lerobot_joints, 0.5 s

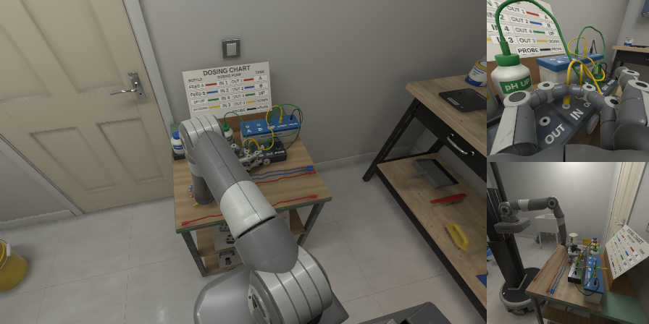R joints -2 77 1 95 97 -107 117, 675 -220 861, 49 -87 2, -87 -49 0, 0, tips 0 -12 158, 30 94 177, 0 9 161, -30 100 174. Torso joints 800. Base. Head -28 50. Camera 8 121 1665, 57 -30 -77, -46 -89 0
{"j1.pos": -1.7, "j2.pos": 76.6, "j3.pos": 1.1, "j4.pos": 95.2, "j5.pos": 97.0, "j6.pos": -107.3, "j7.pos": 116.6, "grip.pos": 0, "thumb_x.pos": 0.0, "thumb_y.pos": -11.6, "thumb_z.pos": 158.5, "index_x.pos": 30.3, "index_y.pos": 94.3, "index_z.pos": 176.7, "middle_x.pos": 0.0, "middle_y.pos": 8.7, "middle_z.pos": 160.9, "ring_x.pos": -30.3, "ring_y.pos": 100.4, "ring_z.pos": 174.4, "t1.pos": 800.3, "forward.pos": 0.0, "left.pos": 0.0, "turn_left.pos": 0.0, "pan.pos": -27.5, "tilt.pos": 50.3}

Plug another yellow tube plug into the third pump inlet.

{"j1.pos": -2.1, "j2.pos": 76.6, "j3.pos": 1.7, "j4.pos": 95.6, "j5.pos": 97.4, "j6.pos": -106.8, "j7.pos": 116.1, "grip.pos": 0, "thumb_x.pos": 0.0, "thumb_y.pos": 4.3, "thumb_z.pos": 147.4, "index_x.pos": 30.3, "index_y.pos": 94.3, "index_z.pos": 176.7, "middle_x.pos": 0.0, "middle_y.pos": -16.3, "middle_z.pos": 143.2, "ring_x.pos": -30.3, "ring_y.pos": 99.6, "ring_z.pos": 174.8, "t1.pos": 800.0, "forward.pos": 0.0, "left.pos": 0.0, "turn_left.pos": 0.0, "pan.pos": -27.5, "tilt.pos": 50.3}
